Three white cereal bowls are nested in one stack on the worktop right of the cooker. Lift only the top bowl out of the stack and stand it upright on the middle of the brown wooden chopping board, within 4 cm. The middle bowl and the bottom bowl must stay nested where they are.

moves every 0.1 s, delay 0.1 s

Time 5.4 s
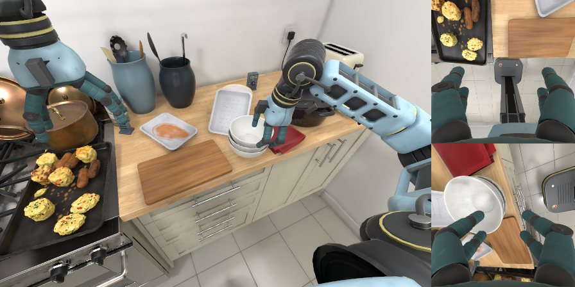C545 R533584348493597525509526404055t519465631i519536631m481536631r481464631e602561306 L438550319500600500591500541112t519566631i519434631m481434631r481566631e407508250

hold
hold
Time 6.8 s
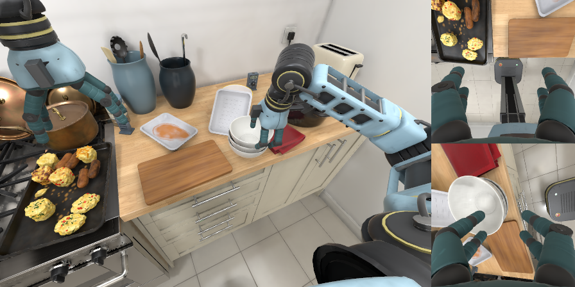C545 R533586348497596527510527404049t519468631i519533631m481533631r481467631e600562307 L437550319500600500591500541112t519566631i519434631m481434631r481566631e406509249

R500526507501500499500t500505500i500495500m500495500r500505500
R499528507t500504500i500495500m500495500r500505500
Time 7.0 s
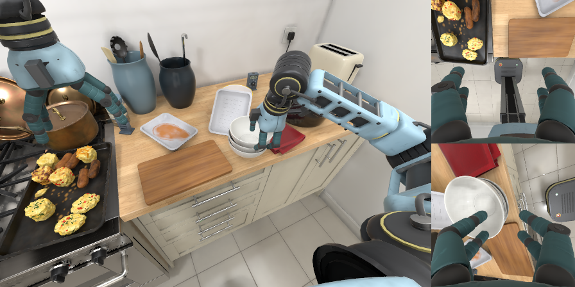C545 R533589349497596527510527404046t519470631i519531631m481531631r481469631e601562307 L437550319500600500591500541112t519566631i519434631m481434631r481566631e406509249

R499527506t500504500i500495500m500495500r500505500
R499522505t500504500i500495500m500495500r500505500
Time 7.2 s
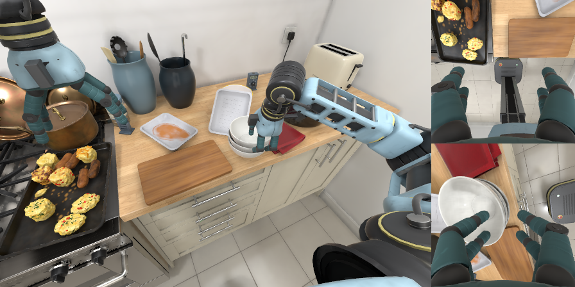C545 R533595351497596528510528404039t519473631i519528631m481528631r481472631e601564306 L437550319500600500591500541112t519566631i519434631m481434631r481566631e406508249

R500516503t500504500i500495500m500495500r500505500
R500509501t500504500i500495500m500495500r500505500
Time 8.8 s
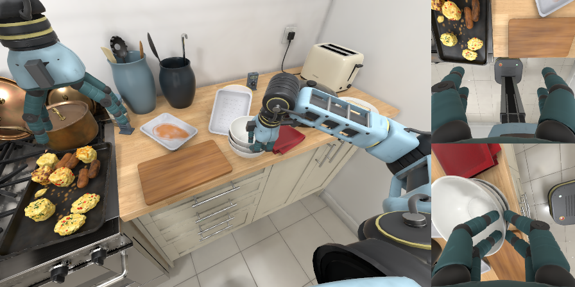C545 R533599352497596528510528405004t519487631i519507631m481507632r481490632e601564305 L437550318500600500591500541112t519566631i519434631m481434631r481566631e406509249

Rt500525486i500467475m500467474r500536474
Ri500467475m500466474
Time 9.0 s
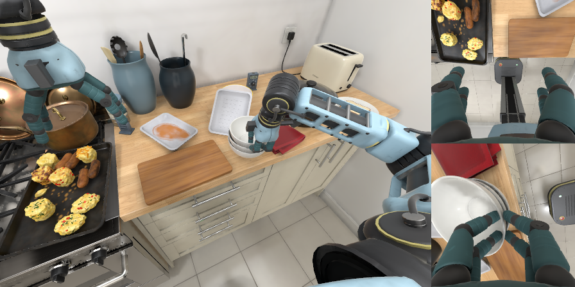C545 R533599352498596528510528404000t518490630i519506631m481507631r481492631e601564305 L437550319500600500591500541112t519566631i519434631m481434631r481566631e406508249

Rt500522487i500467474
Ri500466473m500465473r500533476
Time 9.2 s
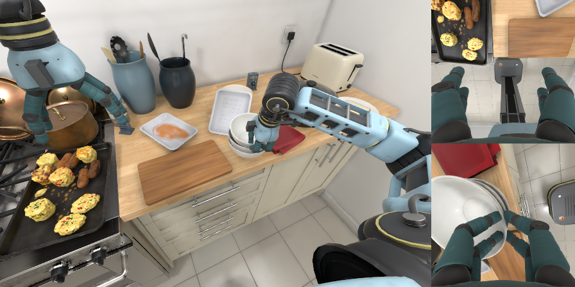C545 R533599352498596527510528404000t518492629i519506631m481507631r481493630e601564305 L437550319500600500591500541112t519566631i519434631m481434631r481566631e406508249

Ri500465472m500464472r500534476
hold
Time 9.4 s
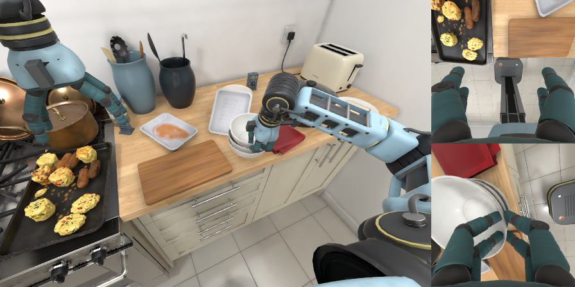C545 R533599352497596527510527404000t518492629i519506631m481507631r481493630e601564305 L437550319500600500591500541112t519566631i519434631m481434631r481566631e406508249

Rt501522487i500464470m500463470r500535474
Rm500463469
R499496498i500463469m500462469r500536473
R499490498t500523487i500463468m500462468r500536472
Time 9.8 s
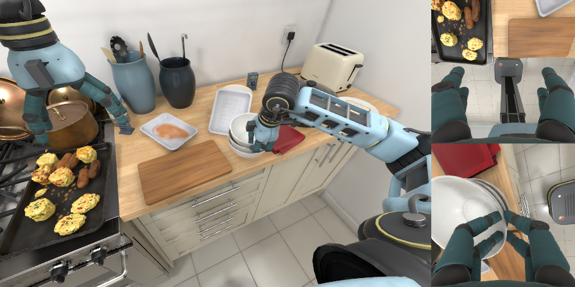C545 R533599352497596527510527404000t518492629i519506631m481507631r481493630e601564305 L437550319500600500591500541112t519566631i519434631m481434631r481566631e406508249

R499481498
R500471498
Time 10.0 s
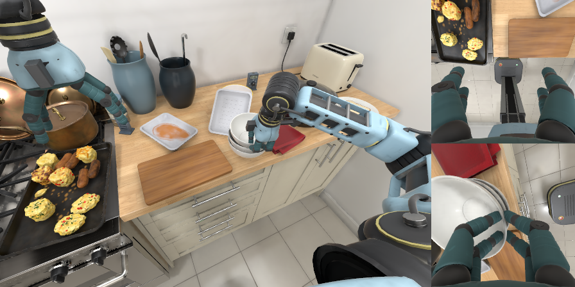C545 R532598352497596527510527404000t518492629i519506631m481507631r481493630e601564306 L437550318500600500591500541112t519566631i519434631m481434631r481566631e406508249

R500464498
R500461498
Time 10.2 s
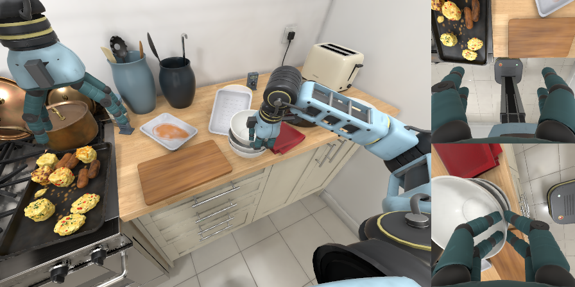C545 R533593352497596527510527404000t518492629i519506631m481507631r481493630e600564307 L437550318500600500591500541112t519566631i519434631m481434631r481566631e406508249

R499464498e492492510
R499470498e494490508
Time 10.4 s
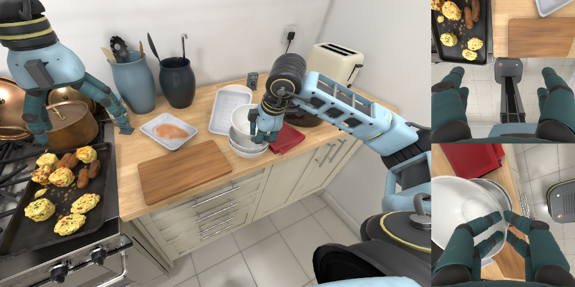C545 R533587352497596527510527404000t518492629i519506631m481507631r481493630e598563309 L437550318500600500591500541112t519566631i519434631m481434631r481566631e406508249

R499479498e496492506
Re498496503 Le503498500
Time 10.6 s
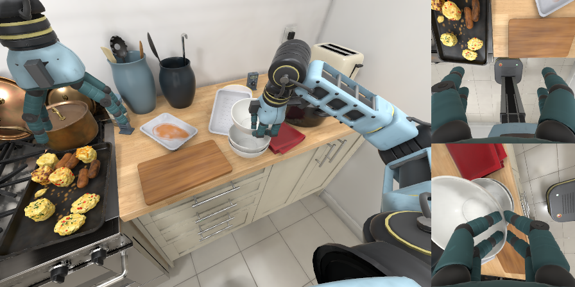C545 R533582352497596527510527404000t518492629i519506631m481507631r481493630e598561310 L437550318500600500591500541112t519566631i519434631m481434631r481566631e406508249

hold
R500497499
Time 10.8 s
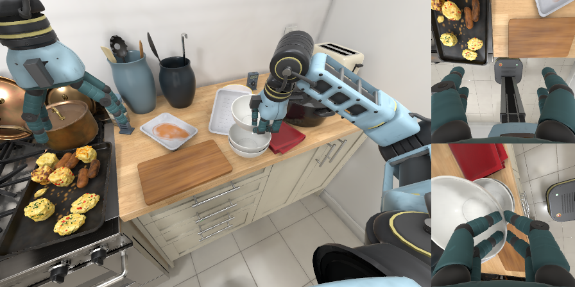C545 R533580352498596527510527404000t518492629i519506631m481507631r481493630e598560310 L437550318500600500591500541112t519566631i519434631m481434631r481566631e407508249

Ri500462467m500461467r500536473
hold
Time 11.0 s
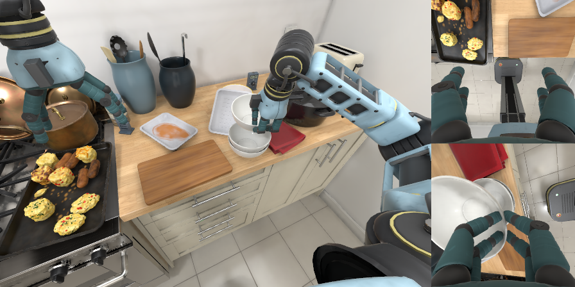C545 R533580352497596527510527404000t518492629i519506631m481507631r481493630e597560310 L438550318500600500591500541112t519566631i519434631m481434631r481566631e407508249

R498498498
R493498496500498500500e496498504
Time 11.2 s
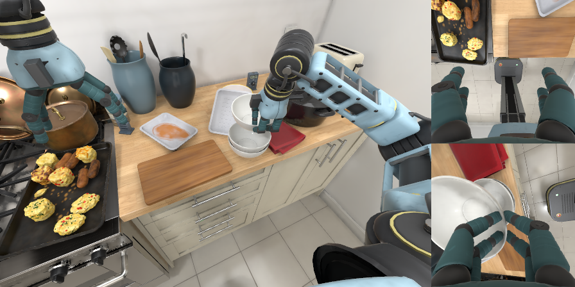C545 R533580352498596527510527404000t518492629i519506631m481507631r481493630e597560310 L437550318500600500591500541112t519566631i519434631m481434631r481566631e407508249

R485498493500496500500e493496507
R473497488499493499500e485495514
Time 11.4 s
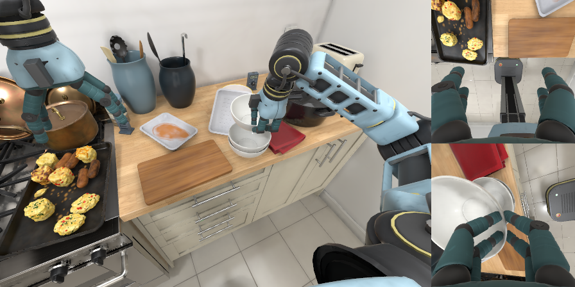C545 R531580351497596527512527404000t518492629i519506631m481507631r481493630e596560311 L437550318500600500591500541112t519566631i519434631m481434631r481566631e407508249

R462497484499490499500e477493519
R452498481499486499500e471490522
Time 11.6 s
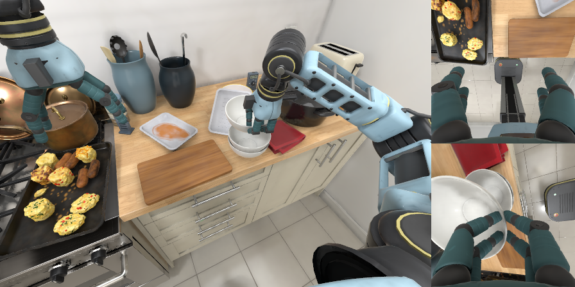C545 R527580350497597526515526405000t518492629i519506631m481507631r481493630e595559312 L437550318500600500591500541112t519566631i519434631m481434631r481566631e407507249

R445499479498484499500e467484523
R441501477498483499500e463480523
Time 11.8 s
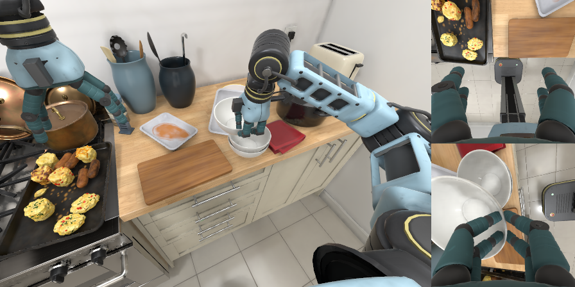C545 R519580347496597524524525406000t518492629i519506631m481507631r481493630e590558316 L437550318500600500591500541112t519566631i519434631m481434631r481566631e407508249

R441504476497483499500e458482522
R442510476497483499500e454491520
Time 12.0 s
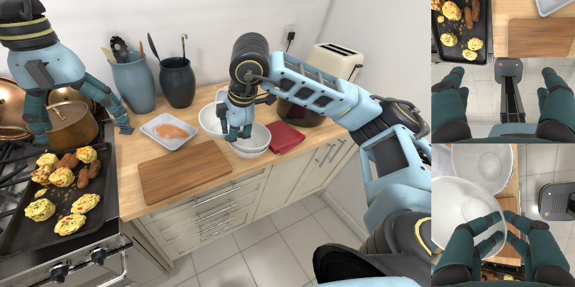C545 R506581342494598521535522409000t518492629i519506631m481507631r481493630e581554322 L438550318500600500591500541112t519566631i519434631m481434631r481566631e407508249

R444516477497483499500
R448527479497482499500
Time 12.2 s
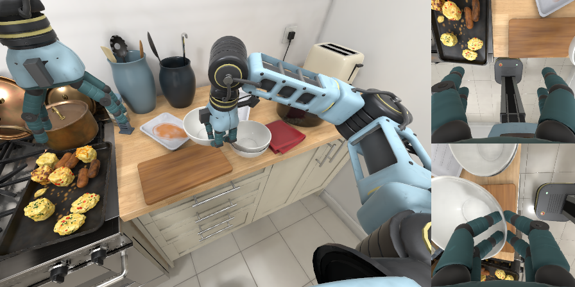C545 R497583339494598518544519412000t518492629i519506631m481507631r481493630e573552325 L438549318500600500591500541112t519566631i519434631m481434631r481566631e408507249

R455536482498483499500t501522488m499461466r499535474
R467544486499488500500
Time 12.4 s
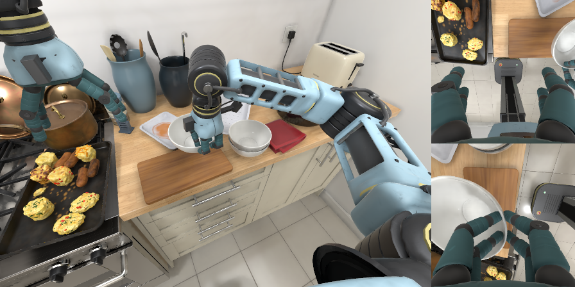C545 R491586336493598516551517416000t518492629i519506631m481507631r481493630e569552326 L438549318500600500591500541112t519566631i519434631m481434631r481566631e408507249

R479545490499493501500
R489539493500497501500
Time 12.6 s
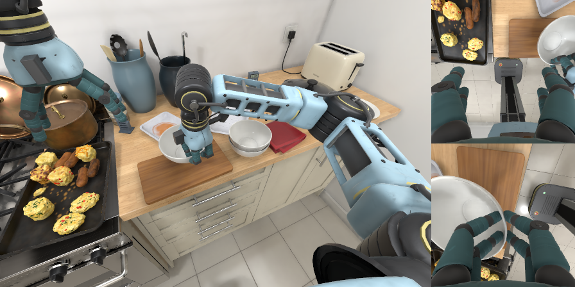C545 R485594334493599515557516419000t518492629i519506631m481507631r481493630e564555327 L438549318500600500591500541112t519566631i519434631m481434631r481566631e408507249

R495531495
R498522497
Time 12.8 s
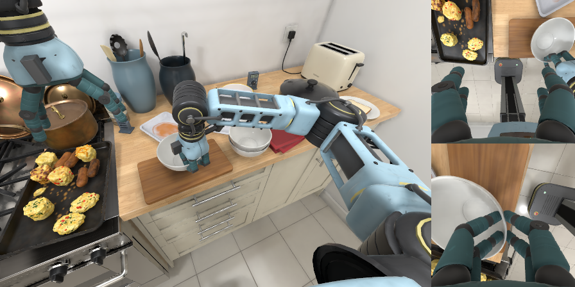C545 R483601333493599514558516420000t518492629i519506631m481507631r481493630e563558327 L438549318500600500591500541112t519566631i519434631m481434631r481566631e408507249

R499515498
R500509499
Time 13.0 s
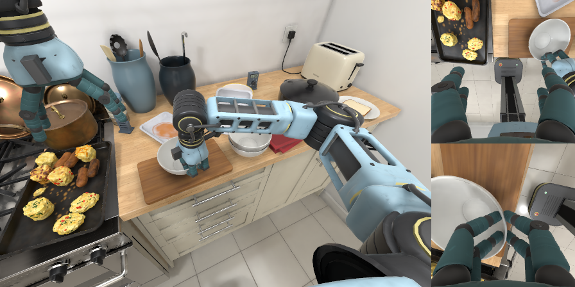C545 R483605333493599514558516420000t518492629i519506631m481507631r481493630e562560327 L438549318500600500591500541112t519566631i519434631m481434631r481566631e408507249

hold
R501500499
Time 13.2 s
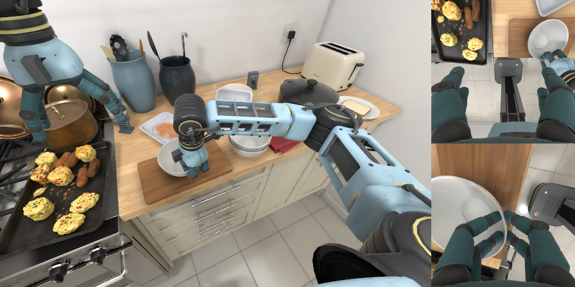C545 R483606333492599514558516420000t518492629i519506631m481507631r481493630e563562326 L438549318500600500591500541112t519566631i519434631m481434631r481566631e408507249

hold
Ri499462466r499535475
hold
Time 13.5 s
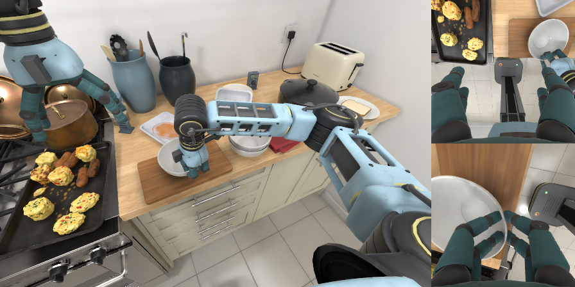C545 R483606333492599514558516420000t518492629i519506631m481507631r481493630e563562326 L438549318500600500591500541112t519566631i519434631m481434631r481566631e408507249

hold
Rt501517491i499469476m499468476r499528482
R500497499t500506498i500488494m500488494r500510496
Rt500499500i500501500m500501500r500499500
